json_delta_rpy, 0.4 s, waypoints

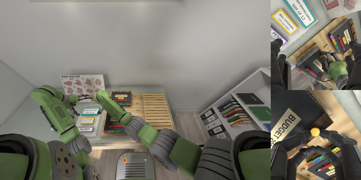R 474 200 117, 8 -8 -99, 68 74 0, 13, tips 18 -15 146, 18 14 146, -18 4 143, -18 -7 143. L 456 383 265, 30 -21 -93, 75 -54 37, 126, tips 18 74 147, 18 -74 147, -18 -74 147, -18 74 147. Base. Camera 111 0 856, 63 -1 -77, -1 -100 0

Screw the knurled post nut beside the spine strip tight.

{"right": {"position": {"x": -2.4, "y": 2.2, "z": 0.0}, "rotation": {"roll": 0.0, "pitch": 0.1, "yaw": -0.3}, "grip": 0.15, "thumb": {"thumb_x": -0.2, "thumb_y": -3.3, "thumb_z": 0.6}, "index": {"index_x": 0.0, "index_y": 3.6, "index_z": 0.3}, "middle": {"middle_x": 0.0, "middle_y": 3.7, "middle_z": 0.4}, "ring": {"ring_x": 0.0, "ring_y": -3.5, "ring_z": 0.4}}, "left": {"position": {"x": -0.5, "y": 0.7, "z": 0.0}}, "base": {"forward": 0.0, "left": 0.1, "turn_left": 0.0}}
